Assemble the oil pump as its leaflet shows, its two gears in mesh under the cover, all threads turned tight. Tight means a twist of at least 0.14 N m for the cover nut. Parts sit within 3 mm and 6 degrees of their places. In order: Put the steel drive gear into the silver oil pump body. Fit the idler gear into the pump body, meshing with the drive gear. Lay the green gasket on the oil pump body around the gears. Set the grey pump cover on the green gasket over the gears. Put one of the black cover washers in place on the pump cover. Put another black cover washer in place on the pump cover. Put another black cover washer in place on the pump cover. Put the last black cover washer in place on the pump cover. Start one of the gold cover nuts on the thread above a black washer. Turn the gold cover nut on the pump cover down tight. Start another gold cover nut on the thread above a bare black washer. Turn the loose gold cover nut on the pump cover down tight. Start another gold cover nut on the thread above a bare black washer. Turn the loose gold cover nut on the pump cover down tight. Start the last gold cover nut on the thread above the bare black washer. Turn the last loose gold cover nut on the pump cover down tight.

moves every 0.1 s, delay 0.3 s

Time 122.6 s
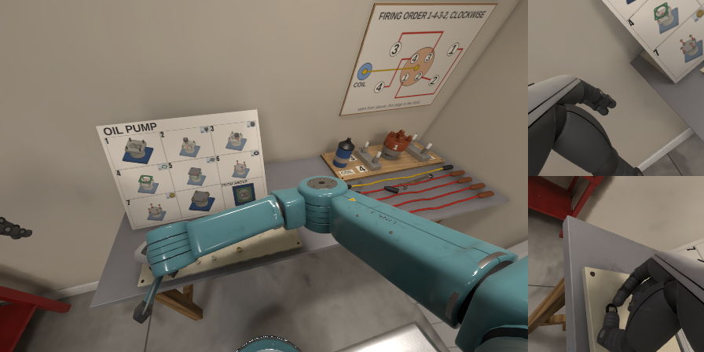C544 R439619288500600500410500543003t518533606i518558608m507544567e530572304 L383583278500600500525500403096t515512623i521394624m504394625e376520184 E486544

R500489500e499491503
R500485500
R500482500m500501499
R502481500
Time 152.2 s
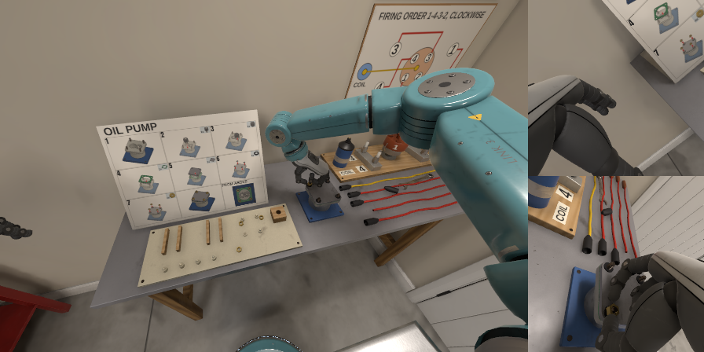C544 R538605345499600500597501476009t517529607i526562608m507544565e569531317 L383583278500600500525500403096t515512623i521394624m504394625e376520184 E486544

R501500501500439500500i498500500
R501500501500439500500m500500501e543496487
R501500501500439500500
R501500501500439500500e556510477
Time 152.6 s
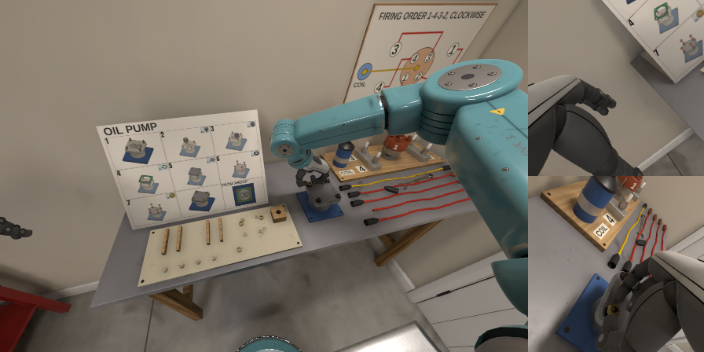C544 R538605346500600499595500531009t517530607i519564608m507544573e575527315 L383583278500600500525500403096t515512623i521394624m504394625e376520184 E486544

R500499501500439501500e558519471
R500500501500440501500
R500501502500442500500
R500500502501450500500
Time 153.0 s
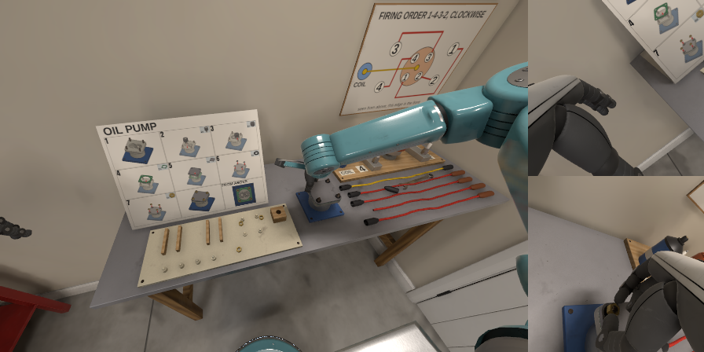C544 R538605346501600499536501593008t517530607i518564608m507544574e594527308 L383583278500600500525500403096t515512623i521394624m504394625e376520184 E486544

R500500502500459501500e515496486
R500500502499464501500
R500499502500466501500
R499500502500467500500e501503500
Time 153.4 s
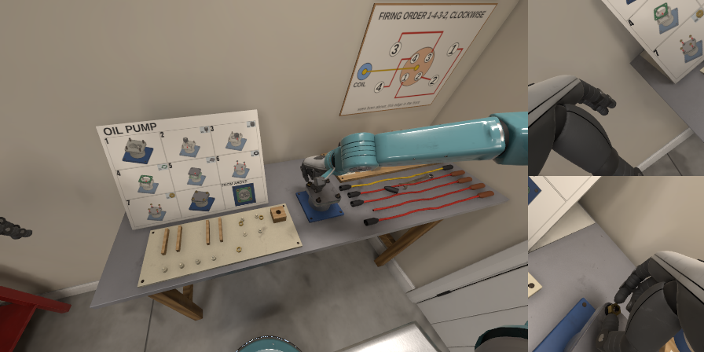C544 R538605346502600500457501590008t517530607i518564608m507544574e611531297 L383583278500600500525500403096t515512623i521394624m504394625e376520184 E486544

R499500502501469500500
R499500500500469500500
R500500500500466500500
R499500499500460500500
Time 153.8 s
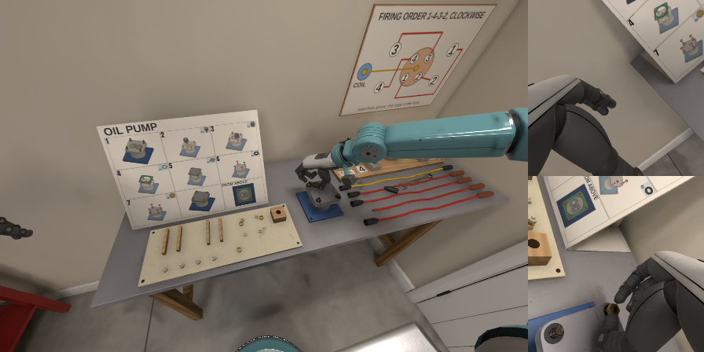C544 R538605347501600500419501559008t517530607i518564608m507544574e613530296 L383583278500600500525500403096t515512623i521394624m504394625e376520184 E486544

R498500499500456500500
R498500499500449500500
R498500499500443500500e459511529
R498500499500439500500
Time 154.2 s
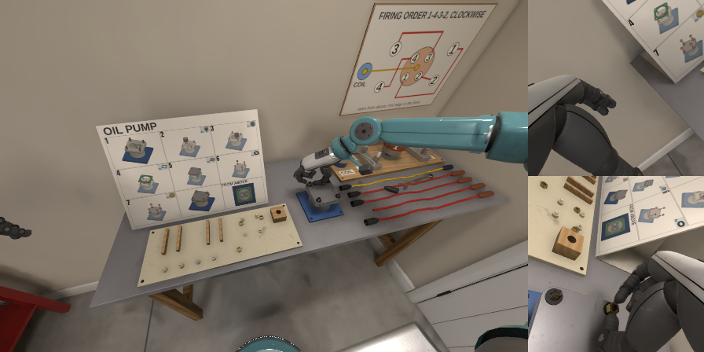C544 R538605347501600500401501514008t517530607i518564608m507544574e610535299 L383582278500600500525500403096t515512623i521394624m504394625e376520184 E486544

R499500498500438500500e446504527
R500501498500438499500
R500500499500438499500e447499516
R500500499501438499500
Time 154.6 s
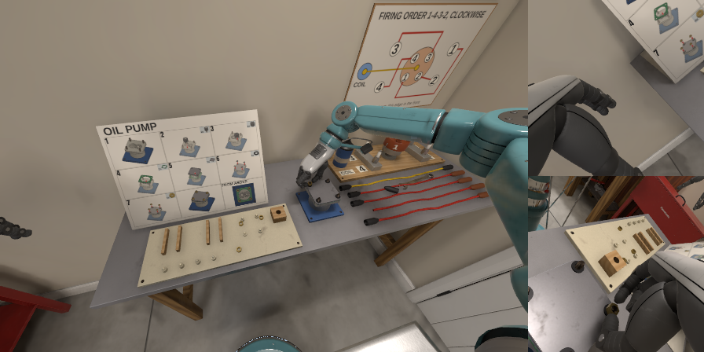C544 R537605346499600501427500431008t517530607i518564608m507544574e590541312 L383583278500600500525500403096t515512623i521394624m504394625e376520184 E486544

R501500499501439499500t500501500i500499500
R502500499501456498500t500505500i500495500e479494504
R501500500501479498500
R501500501i501495500
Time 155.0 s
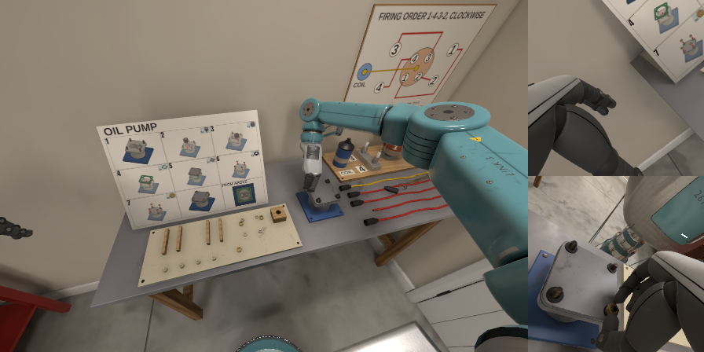C544 R537605346498600500496500400008t517530607i518564608m507544574e574541316 L383583278500600500525500403096t515512623i521394624m504394625e376520184 E486544

Rt501498500i501495500
Ri501495500
Rt501502498i501497498
R500500501500518500500t501507496i501494495m500500497
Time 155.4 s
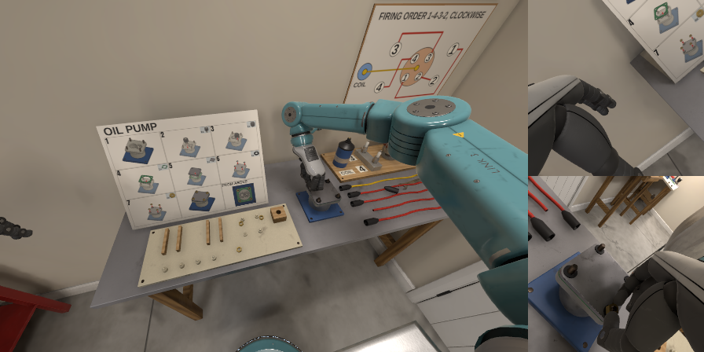C544 R537605345499600500536500407003t517533607i518559608m507544574e569540317 L383583278500600500525500403096t515512623i521394624m504394625e376520184 E486544

R500500502500542500500t501511494i502491493
R500500502500557500500m500500497e531503494
R501500502500561500500t501511495i502488493m500500497
R502500502500562500500m500500497e550499485
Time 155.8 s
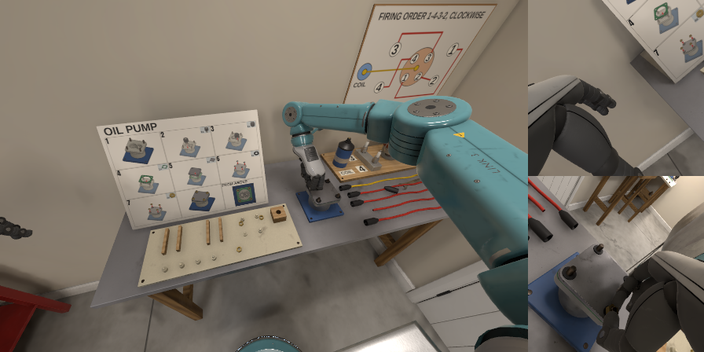C544 R537605345500600500527500404002t518533606i519557608m507544573e570540317 L383583278500600500525500403096t515512623i521394624m504394625e376520184 E486544

R502500502500562500500m500500497
R502501501500563501500m500500497e554495475
R503501501500562501500
R503500500500557501500m500500497e543491471
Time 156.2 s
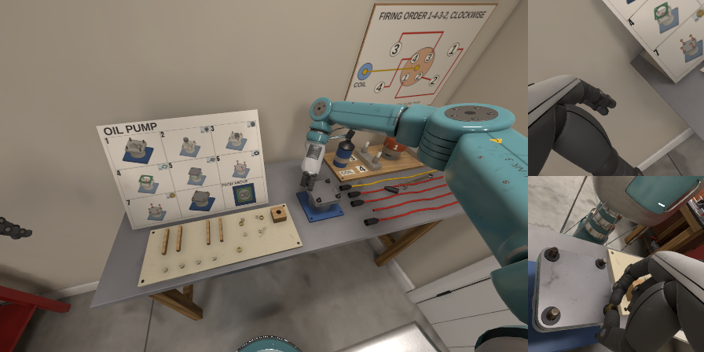C544 R537605346501600501447501415001t518534606i523557608m507544569e586541313 L383583278500600500525500403096t515512623i521394624m504394625e376520184 E486544

R502500500500550501500
R502501500500546501500e523487480
R502501499500541501500t502510495m500501498
R502501499500536500500
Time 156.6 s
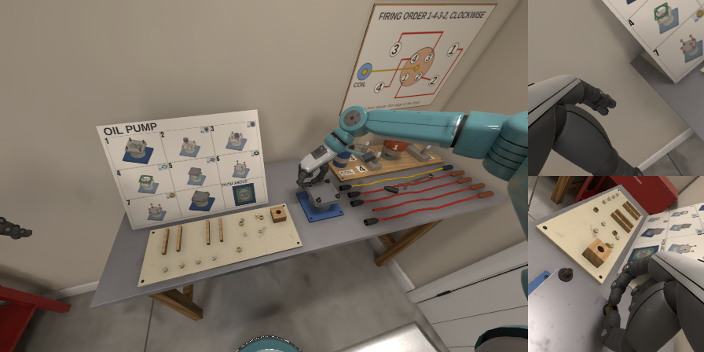C544 R537605347501600500401501486001t517534606i524557608m507544565e606538302 L383583278500600500525500403096t515512623i521394624m504394625e376520184 E486544

R501501498500533500500
R501501498500532500500e506503494
R501501498500535501500t503510495i497488493e505514496
R501501498500539501500
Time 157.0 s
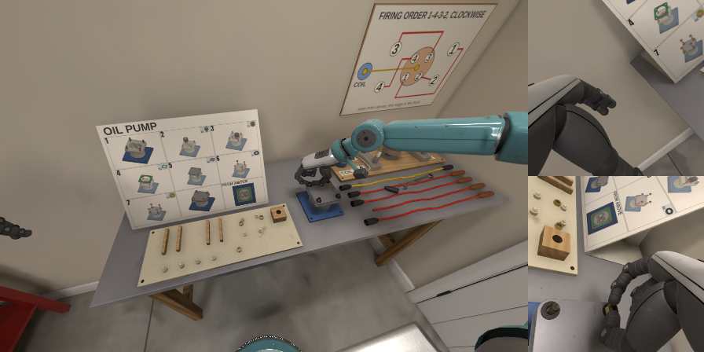C544 R538605347501600500410501544001t518534606i524557608m507545563e613532296 L383583278500600500525500403096t515512623i521394624m504394625e376520184 E486544

R500500498500541500500
R499501498500547500500t504511494i494488492
R499501498501555500500
R499500498501560500500e461502531
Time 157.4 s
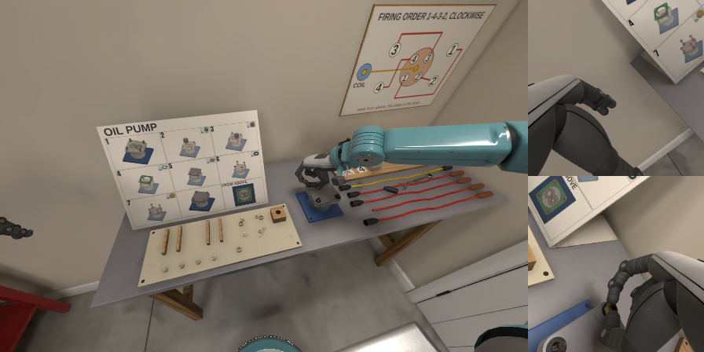C544 R538605347501600499443501582001t517534606i527556608m507545563e614536295 L383583279500600500525500403096t515512623i521394624m504394625e376520184 E486544

R500500498501561500500
R500500498500562499500e451503529
R499500498500562499500t504511494i498488493
R498501498500562499500e450498520
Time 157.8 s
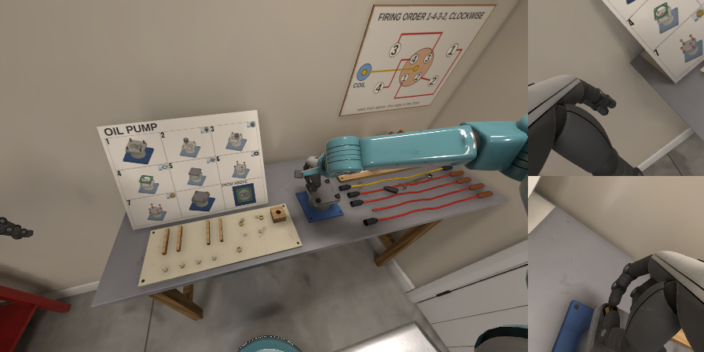C544 R539605346499600499524501597001t518534607i523556608m507545563e599537307 L383583278500600500525500403096t515512623i521394624m504394625e376520184 E486544

R498501499500562499500e451482515
R498501501500562499500i495488491e452477511
R498501501500559499500t504509495i494490493e461482506
R499500501500540500500t502504498i497495497e475489503
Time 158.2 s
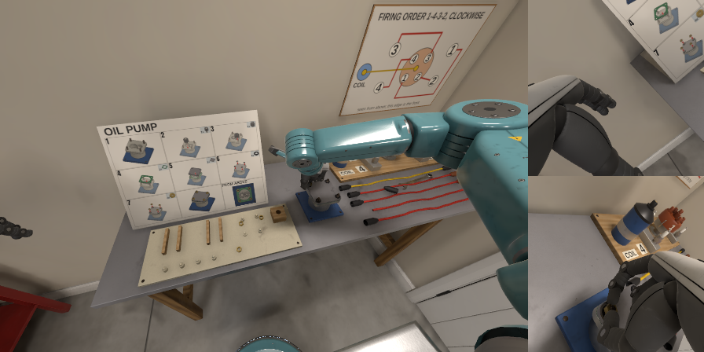C544 R538605345499600499585501552001t518534607i526555608m507545563e584538314 L383583278500600500525500403096t515512623i521394624m504394625e376520185 E486544

R499500500500517500500t499500500i505499500
Rt499499500i507500500
Rt499497500i504501500
Rt500497500i503502500
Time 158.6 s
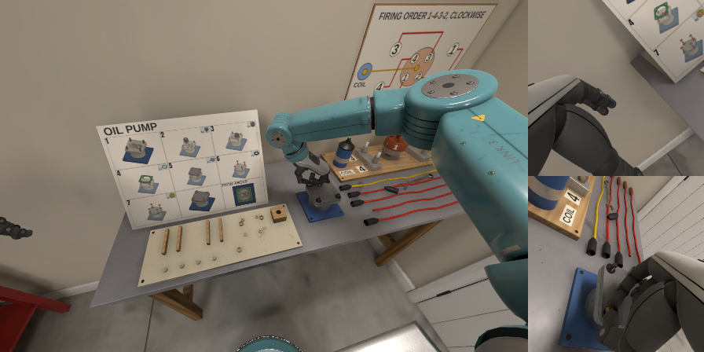C544 R538605345499600500598501479002t519534607i521557608m507545563e569530316 L383583278500600500525500403096t515512623i521394624m504394625e376520184 E486544

Rt500495501i501506500m500499503
R500500500t500498500i496506500m500499507
R500500500500496500500i493505500m500499508
R501500501500477500500t500501499i493502499m500500506
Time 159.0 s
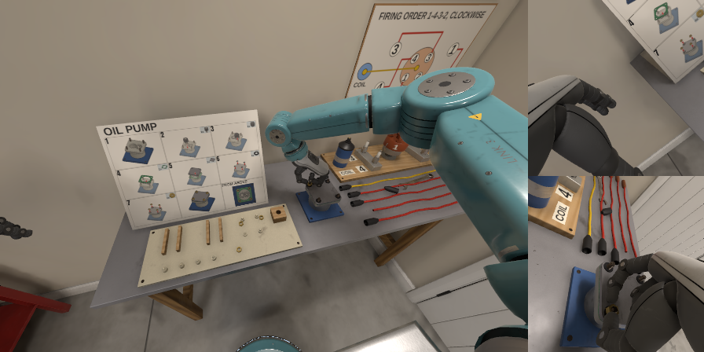C544 R538605345499600500597501475005t518531607i527557609m507545563e569530317 L383583278500600500525500403096t515512623i521394624m504394625e376520184 E486544

R501500501500456500500i495501499m500500505
R501500500500445500500e523484493
R501500500500443500500i498500500
R501500501500443500500
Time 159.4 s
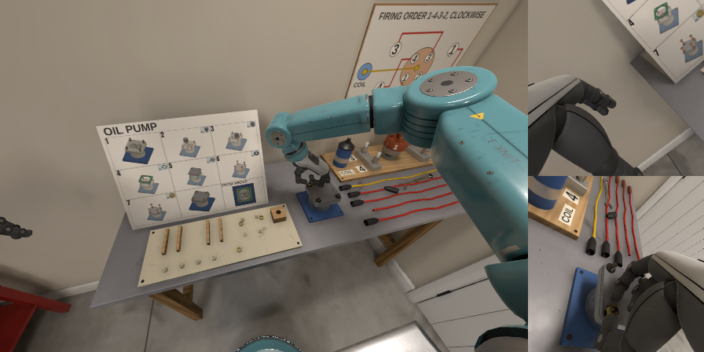C544 R538605345499600500599501488009t518529607i521564608m507543571e570529316 L383583278500600500525500403096t515512623i521394624m504394625e376520184 E486544

R501500501500443500500e544503486
R500500501500443500500e554512481
R500500501500443501500
R500500502500443501500e552516471
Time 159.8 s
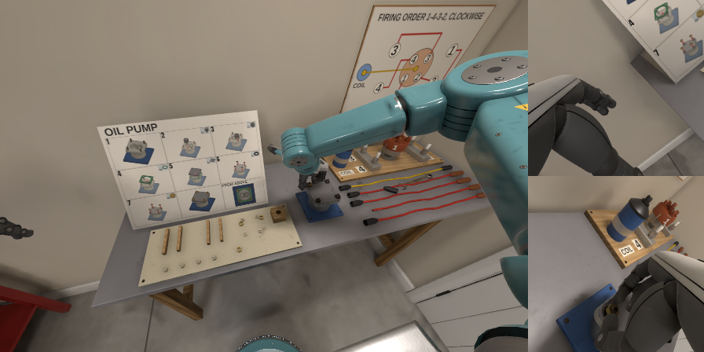C544 R538606346500600499577501564009t518530606i518564608m507543574e581525313 L383583279500600500525500403096t515512623i521394624m504394625e376520185 E486544

R500499502501444500500
R501500502501448500500
R500501502500453500500
R500501502499458501500e510493490
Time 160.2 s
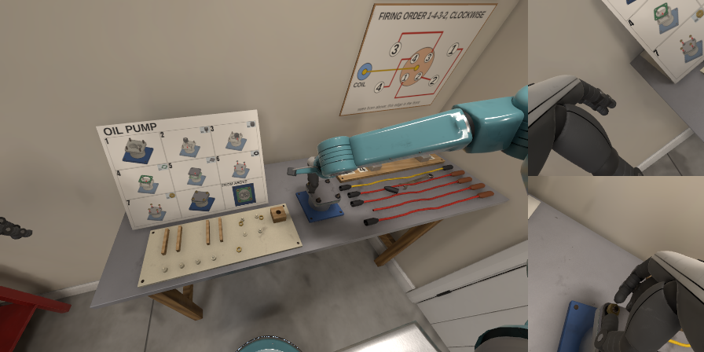C544 R538605346500600499505501600009t518530606i518564608m507543574e603529304 L383583278500600500525500403096t515512623i521394624m504394625e376520184 E486544

R500499502500464501500
R500499502500468500500e502498498
R499500501500469500500e502509500
R499500501500468500500
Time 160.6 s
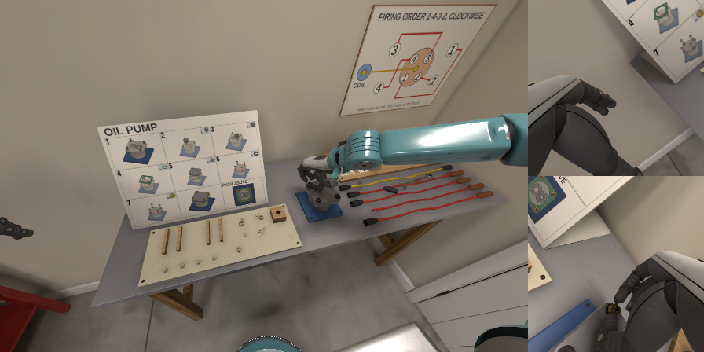C544 R538606346501600499440501580009t518530606i518564608m507543574e612530296 L383583278500600500525500403096t515512623i521394624m504394625e376520185 E486544

R500500500500466500500
R499500499500464500500
R498500499500460500500
R498500499500452500500
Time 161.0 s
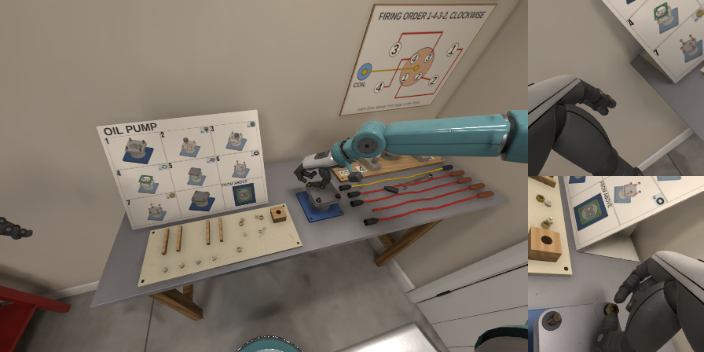C544 R538605347501600500411501546009t518530606i518564608m507543574e612532296 L383583278500600500525500403096t515512623i521394624m504394625e376520184 E486544

R498500499500445500500e465510526
R498500499500443501500
R498500499500442500500
R499501498500442499500e449504524
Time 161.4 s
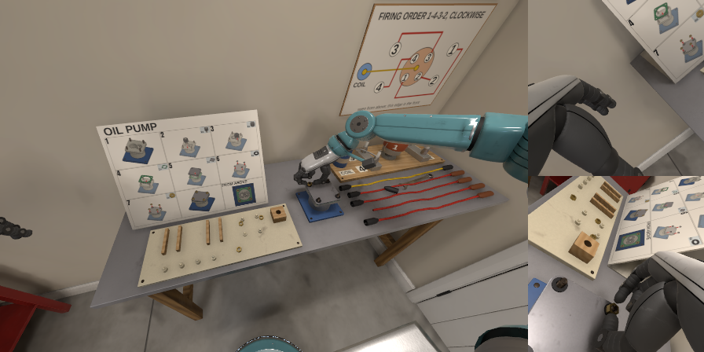C544 R538605347501600500401501489009t518530606i518564608m507543574e606538302 L383583278500600500525500403096t515512623i521394624m504394625e376520184 E486544

R500501499500442499500
R501500499501442499500e454498514
R501500499501442499500
R501499499501442499500e467493506
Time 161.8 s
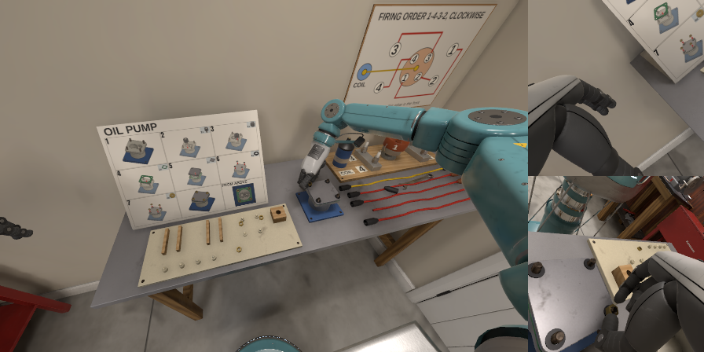C544 R537605346499600500440500420009t518530606i518564608m507543574e588541312 L383583278500600500525500403096t515512623i521394624m504394625e376520184 E486544

R501500499500453498500t500505500i500495500
R501500500501474498500
R501500501i500495500
Rt500498500i501495500
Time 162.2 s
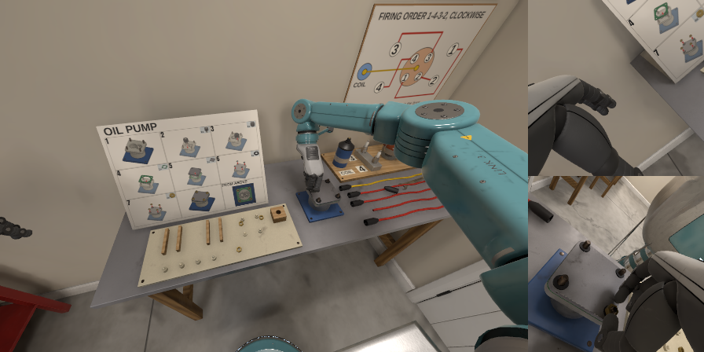C544 R537605345498600500519500402009t518530606i518564608m507543574e571541317 L383583278500600500525500403096t515512623i521394624m504394625e376520184 E486544

Rt500497500i501495500
R500500500500500500500t500499499i500499499
R500500501500510500500t500503498i500497497m500500499
R500501502500532500500t500505498m500500497
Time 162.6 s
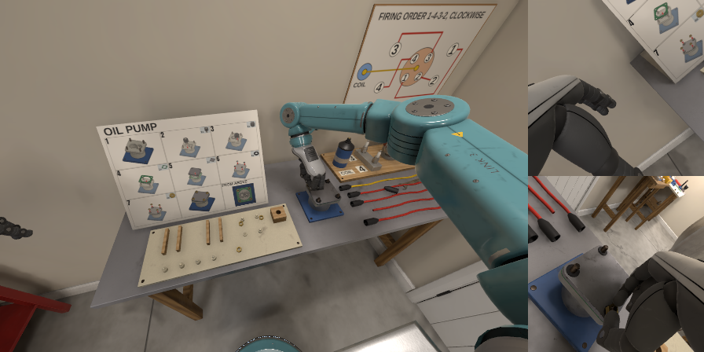C544 R537605345500600500541500409002t518533606i518558608m507543574e569540317 L383583278500600500525500403096t515512623i521394624m504394625e376520184 E486544

R500501502500550500500t500505499i501495498e522504496
R500501502500557500500i501494497m500500497
R500501502500558500500t500505498i501493497m500500497
R501501502500558501500t501505498i502492496m500500497e548499485
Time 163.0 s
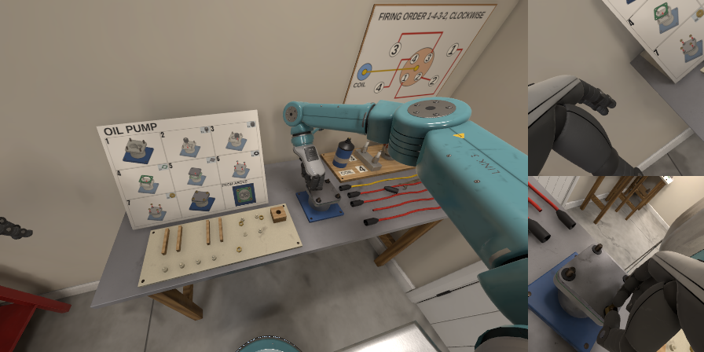C544 R537605346500600500522500403002t518534605i518558608m507543573e571541317 L383583278500600500525500403096t515512623i521394624m504394625e376520184 E486544

R501501502500558501500t501506498m500500497
R501501501500558500500t501506497i502491495e551493475
R502501501500558500500t500507497m500501498
R503501501500558501500
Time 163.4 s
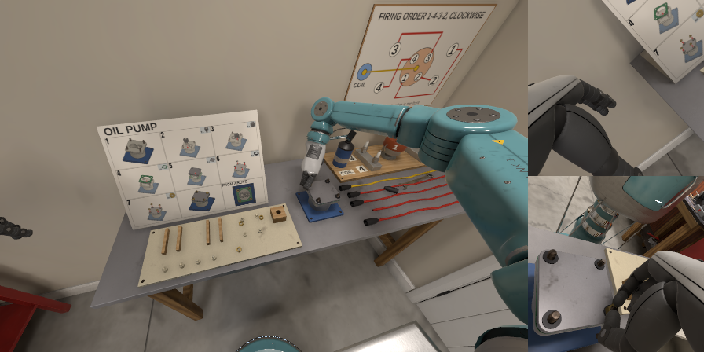C544 R537605346500600501436501423001t518534606i519558608m507544568e591541311 L383583278500600500525500403096t515512623i521394624m504394625e376520184 E486544

R503501500500554501500t500508496i501490494m500501498e534488474
R502501500500546501500e521481481
R502501500500539501500t501509496i502488494m500500498
R502501500500535501500
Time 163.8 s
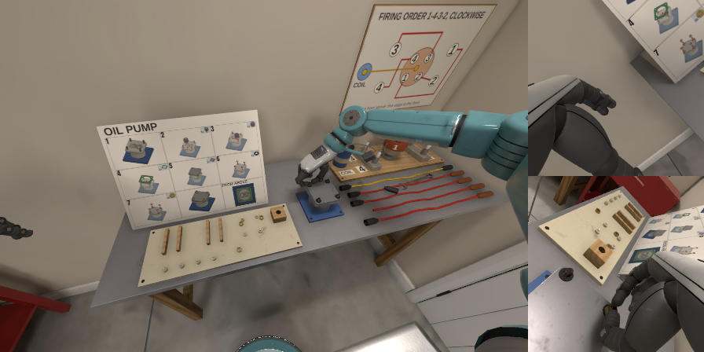C544 R537605347501600501401501485002t518534606i519558608m507544566e606538303 L383583278500600500525500403096t515512623i521394624m504394625e376520184 E486544

R501501499500533500500t501510495i502488493e505492494
R501502497499532500500e508503493
R501502497500532501500e507513495
R500502498500536500500e502519500
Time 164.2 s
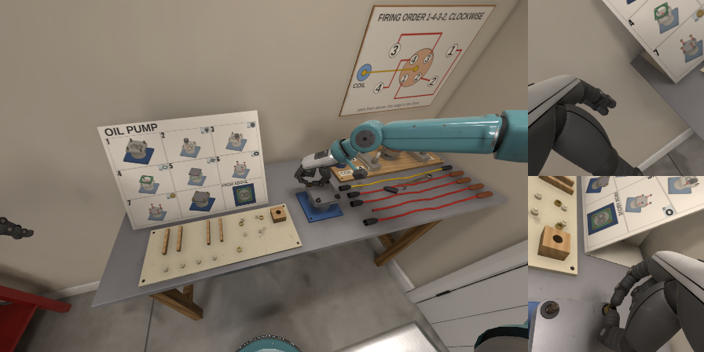C544 R538605348501600500410501543002t519534606i522557608m507545564e612532297 L383583279500600500525500403096t515512623i521394624m504394625e376520185 E486544

R500502498500543500500e497521505
R501501499500549500500t505511494m500501499
R500501499501554500500
R500501499501557499500e463505530
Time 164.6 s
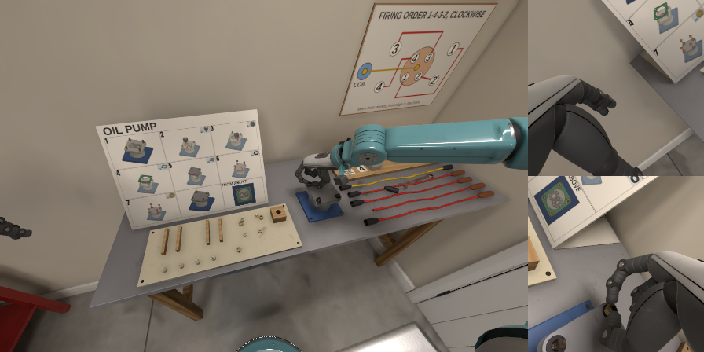C544 R538605347501600499440501580000t516534606i527555607m507545564e614534295 L383583278500600500525500403096t515512623i521394624m504394625e376520184 E486544

R499501499501558500500e455501532
R499501499500558500500t505511493i494489493e453499529
R499501499500558499500
R499501499499558499500e454503520
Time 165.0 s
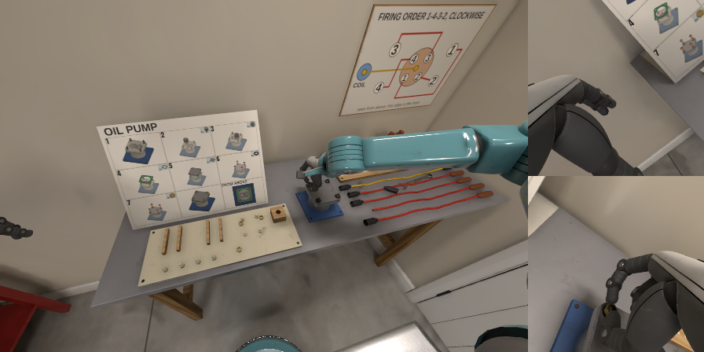C544 R539605346500600499510501599001t517534606i527555607m507546563e605539303 L383583278500600500525500403096t515512623i521394624m504394625e376520185 E486544

R499502498499557499500t504511493i500489494e455491516
R499502498499557499500e456480512
R499502498500558499500e459477508
R498501499500551499500t502508496i499492496e467485505
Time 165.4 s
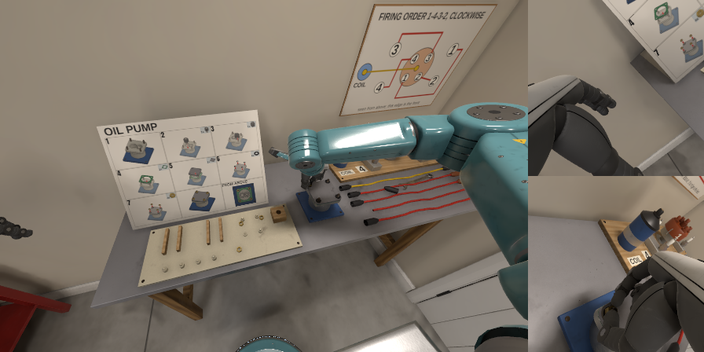C544 R538605346499600500580501560002t519534607i520557608m507546563e587540313 L383583278500600500525500403096t515512623i521394624m504394625e376520185 E486544

R499501500500530500500t500502499i499498499
R499501501500511500500t499499500i499501500
Rt500498500i500502500
R500501500t500497500i500503500
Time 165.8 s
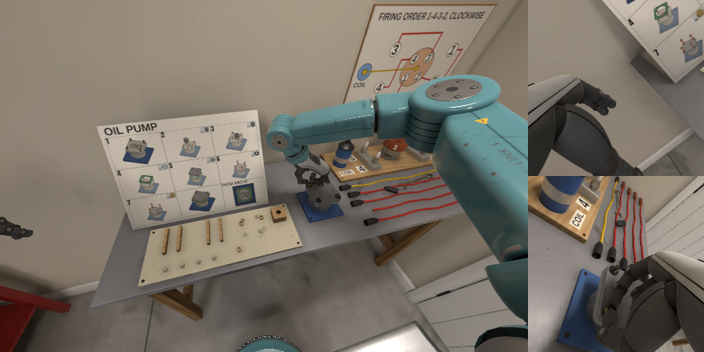C544 R538605345500600500598500479002t519534606i521557608m507546563e570532317 L383583278500600500525500403096t515512623i521394624m504394625e376520184 E486544

Rt500497500i500503500
Rt500497500i500505500m500500501
R500500500500499500500t499499500i498504500m500499505
R500500500500483500500m500498507e503494499
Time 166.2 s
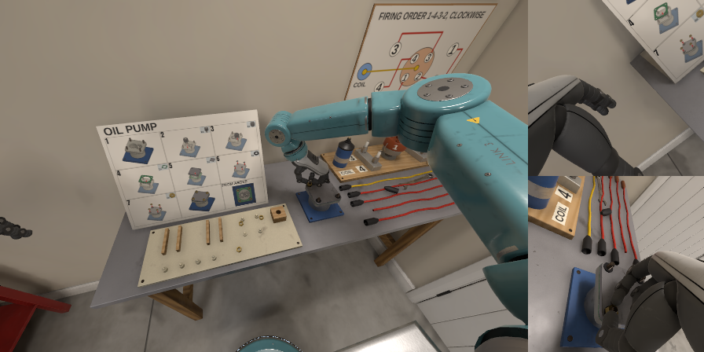C544 R538605345500600500597500475005t519532606i521559608m507546563e569532317 L383583278500600500525500403096t515512623i521394624m504394625e376520184 E486544

R501500501500460500500i498501500m500498508
R502500500500446500500m499500506e522484494
R501500500500442500500i499500500m499500504
R501500501500441500500e533487489
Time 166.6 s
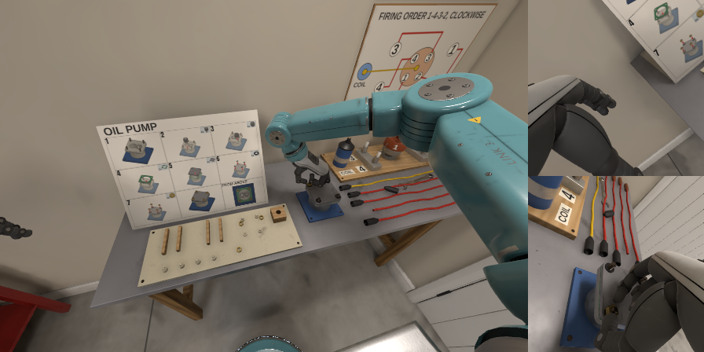C544 R538605345500600500599500484009t518530606i519563608m507544567e570531316 L383583278500600500525500403096t515512623i521394624m504394625e376520184 E486544

R500499501499441500500e544496485
R500500501499441500500m500500501
R500500502500441501500e555512475
R500501501500441501500e554519471
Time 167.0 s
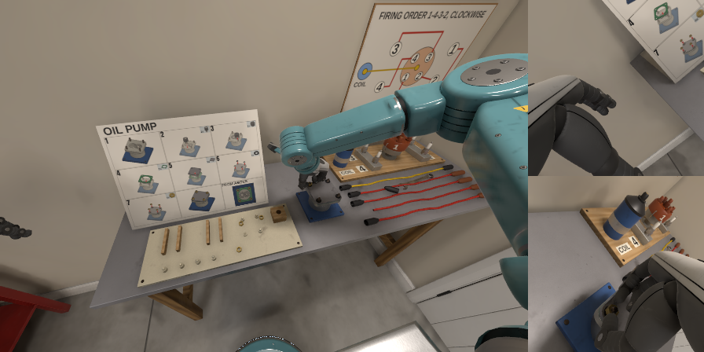C544 R538605346500600500580500561008t518530606i518564608m506543573e581525313 L383582278500600500525500403096t515512623i521394624m504394625e376520184 E486544

R500500502500442500500t500501500i500499500
R501500502501459500500t499505500i500495500
R501499502501481501500
Rt500504500i501495500
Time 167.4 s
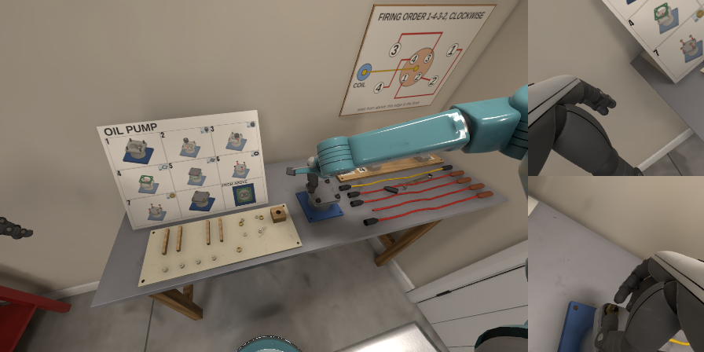C544 R538605346500600499506501600008t518530606i518564608m506543574e602529304 L383583278500600500525500403096t515512623i521394624m504394625e376520184 E486544

Ri500495500
Rt500497500i500495500
Rt500500499i500497498
R501501500500515500500t501505496i502494495m500500497
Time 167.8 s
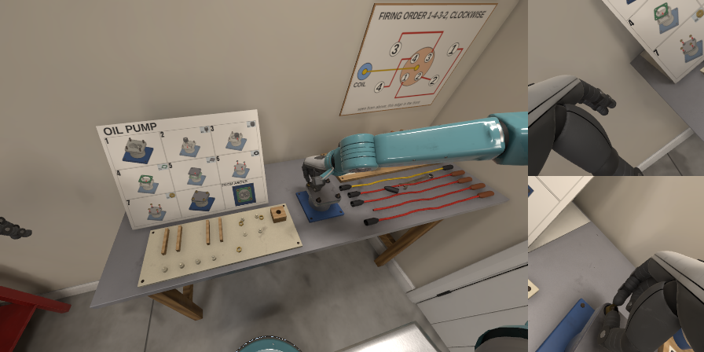C544 R538605346501600500469500595002t517534606i518559608m506543574e610531298 L383583278500600500525500403096t515512623i521394624m504394625e376520184 E486544

R501501499500534500500t501510495i502490493
R500500498500547500500m500500497
R499500498500550500500t501511495i502488494m500500497e462500526
R499500499500550500500m500500497
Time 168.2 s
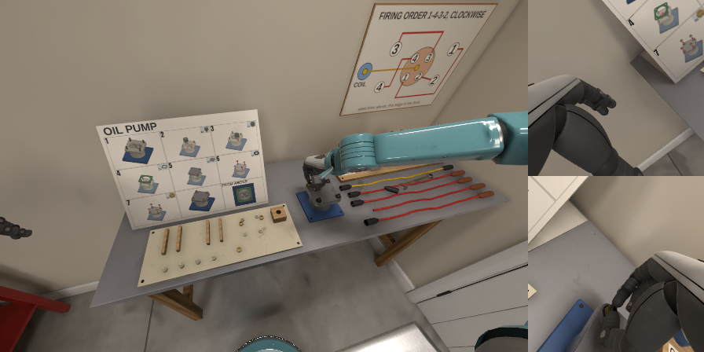C544 R538605347500600500476500597002t518534606i519557608m506543573e609531299 L383583278500600500525500403096t515512623i521394624m504394625e376520184 E486544

R499500499500550500500m500500497
R499501499500543500500m500500497e465504516
R499501499500534500500
R499501499500527500500m500500497
